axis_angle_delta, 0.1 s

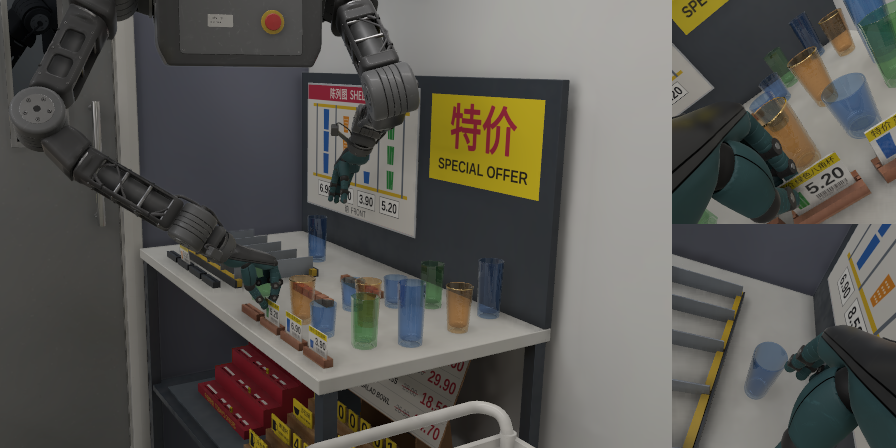R 194 -283 189, -13 20 -97, 99 -2 -14, 96, tips 15 -12 123, 21 106 124, 4 106 125, -13 107 122. L -195 -29 52, 5 -23 -97, -25 94 -24, 0, tips 15 -39 124, 24 -52 126, 6 -53 125, -10 -40 65. Base. Camera -1637 226 519, 94 -26 -20, -26 -96 1

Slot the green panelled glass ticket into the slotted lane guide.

right position: 0.0 0.0 0.0
left position: 0.0 0.0 0.1; thumb: 0.1 -1.1 -0.4; index: -0.2 0.5 -0.2; middle: 0.0 0.4 -0.2; ring: 0.0 0.0 -0.2
